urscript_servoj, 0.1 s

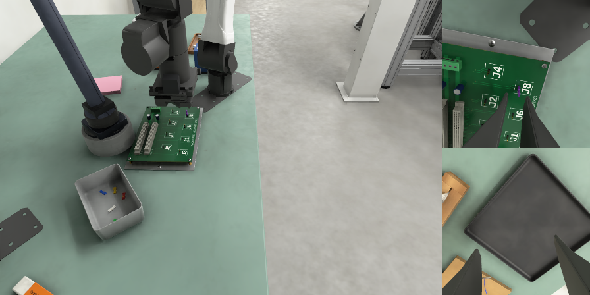R joints 1 25 75 81 92 2, 396 -297 118, -1 -3 -100, 2 100 -3, 75. L joints 76 -17 135 62 90 23, 80 152 51, 1 -1 -100, 80 60 0, 18. Camera 497 -204 438, -47 54 -70, 77 64 -2
servoj([0.0228, 0.4293, 1.3126, 1.4056, 1.6055, 0.0394]) # right
rq_move(0) # right
servoj([1.3292, -0.3040, 2.3570, 1.0759, 1.5769, 0.3957]) # left
rq_move(195) # left

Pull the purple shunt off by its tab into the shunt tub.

servoj([1.3036, -0.2878, 2.3812, 1.0494, 1.5695, 0.3796]) # left
